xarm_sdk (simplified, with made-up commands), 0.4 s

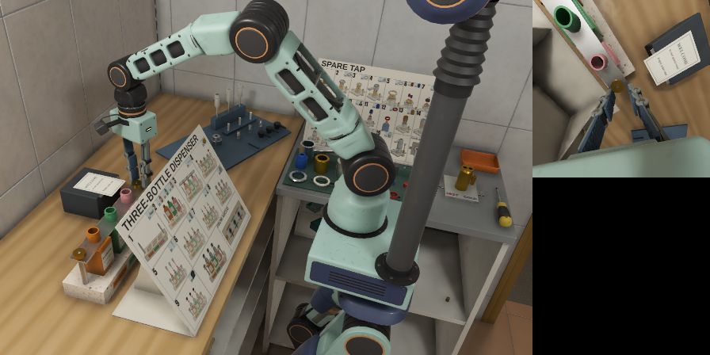R 576 27 997, -1 0 -100, 97 -25 -1, 30. Base. Camera -11 902 1722, 23 -79 -57, -95 -32 7
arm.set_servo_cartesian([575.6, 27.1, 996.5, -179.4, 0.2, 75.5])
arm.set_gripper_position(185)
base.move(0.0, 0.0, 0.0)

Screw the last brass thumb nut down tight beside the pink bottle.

arm.set_servo_cartesian([585.5, 55.9, 996.2, -179.7, 0.1, 75.4])
arm.set_gripper_position(180)
base.move(0.1, 0.1, 0.0)
